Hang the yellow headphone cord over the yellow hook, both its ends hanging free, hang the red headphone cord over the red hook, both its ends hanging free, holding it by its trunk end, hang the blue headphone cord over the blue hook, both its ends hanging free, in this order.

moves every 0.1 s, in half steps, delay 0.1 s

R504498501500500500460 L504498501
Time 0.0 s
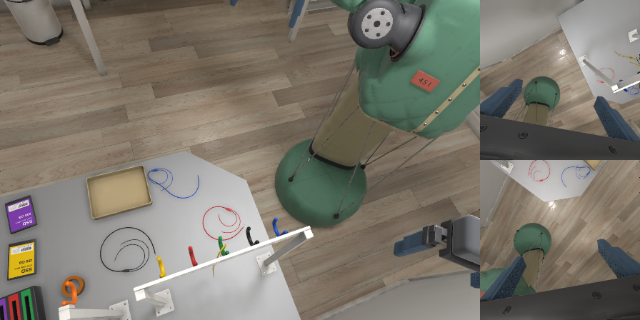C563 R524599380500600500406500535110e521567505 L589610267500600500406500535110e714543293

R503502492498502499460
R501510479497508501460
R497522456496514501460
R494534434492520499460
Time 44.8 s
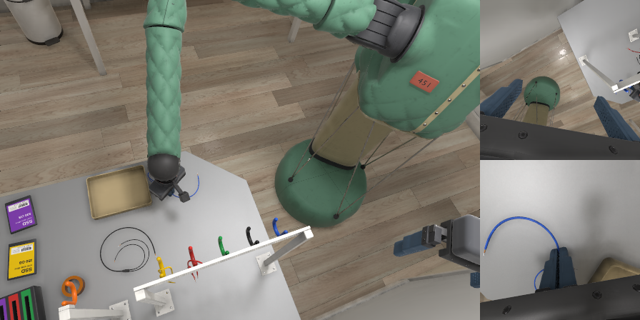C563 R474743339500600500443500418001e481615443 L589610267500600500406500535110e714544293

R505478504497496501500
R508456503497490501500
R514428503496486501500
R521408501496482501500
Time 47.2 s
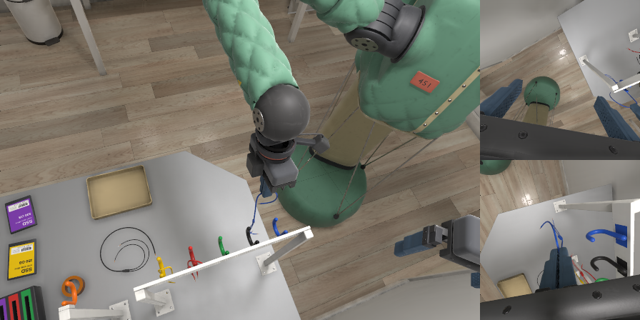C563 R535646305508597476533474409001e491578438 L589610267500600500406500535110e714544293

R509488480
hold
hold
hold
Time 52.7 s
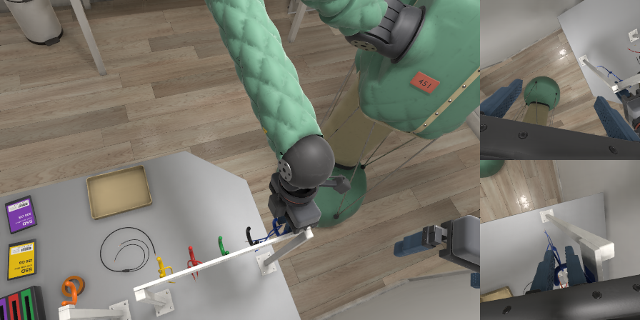C563 R545657291509597475533474409017e496572419 L589610267500600500406500535110e714544293

hold
hold
hold
hold
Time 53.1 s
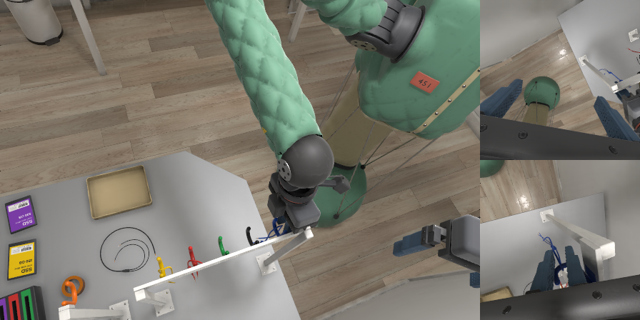C563 R545657291509597475533474409017e496572419 L589610267500600500406500535110e714544293

hold
hold
hold
hold
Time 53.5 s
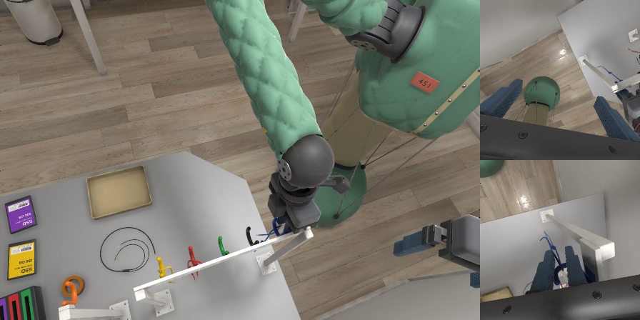C563 R545657291509597475533474409017e496572419 L589610267500600500406500535110e714544293

R502480507
R498464516
R490456539
R480460563500500500540
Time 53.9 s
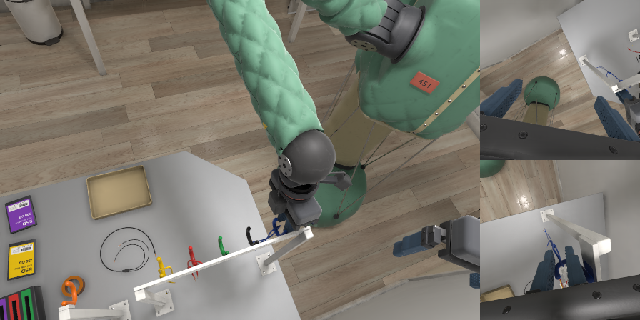C563 R544653293509597475533474409017e495572425 L589610267500600500406500535110e714544293

R472466584500500500540
R470476595500500500540e473560588
R471476594500500500540
R472476584502500501540
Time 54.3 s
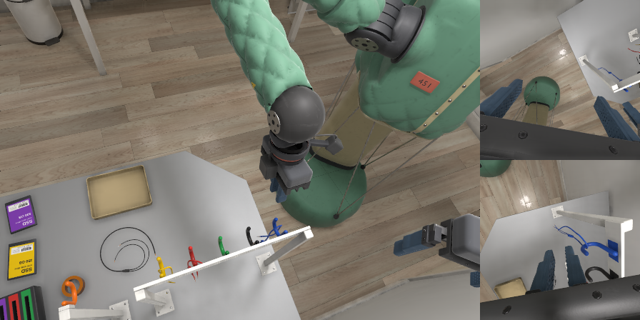C563 R538647311509596475533473410017e489584446 L589610267500600500406500535110e714544293

R480480563502500501540
R490486541502500501534
R497492520
R502494507
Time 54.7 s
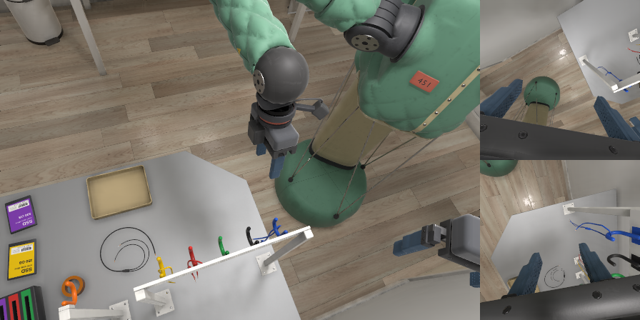C563 R533643322509596475533473409057e488592456 L589610267500600500406500535110e714544293

L504496501
hold
hold
hold
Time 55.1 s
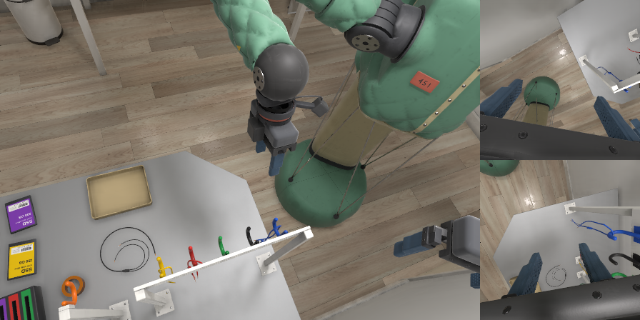C563 R533643323509597475533474409065e488592456 L589610267500600500406500535110e714544293

hold
R504496501
hold
L504498501
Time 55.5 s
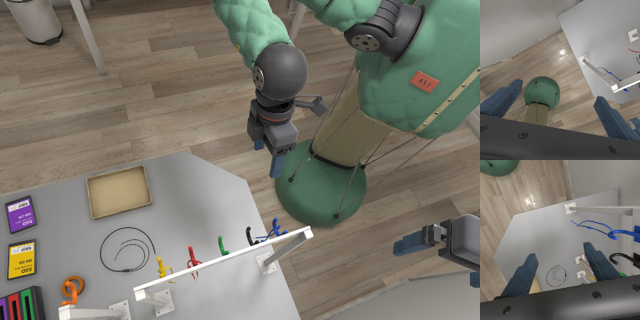C563 R533643323509597475533474409070e488592456 L589610267500600500406500535110e714544293

hold
hold
hold
hold
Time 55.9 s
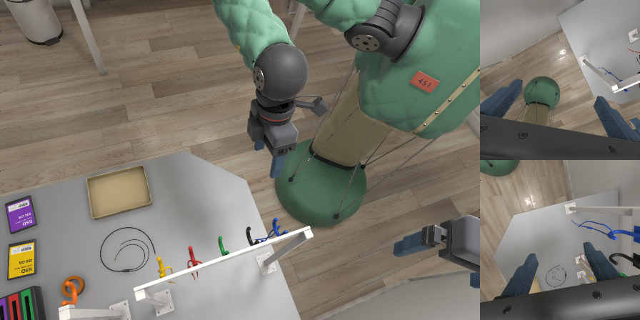C563 R533643323509597475533474409070e488592456 L589610267500600500406500535110e714544293

hold
hold
hold
hold
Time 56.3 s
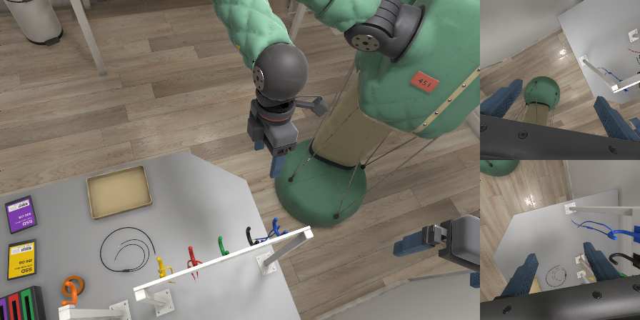C563 R533643323509597475533474409070e488592456 L589610267500600500406500535110e714544293

hold
hold
hold
hold
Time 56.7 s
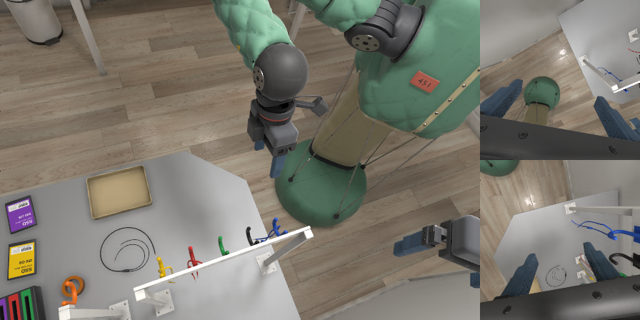C563 R533643323509597475533474409070e488592456 L589610267500600500406500535110e714544293

done
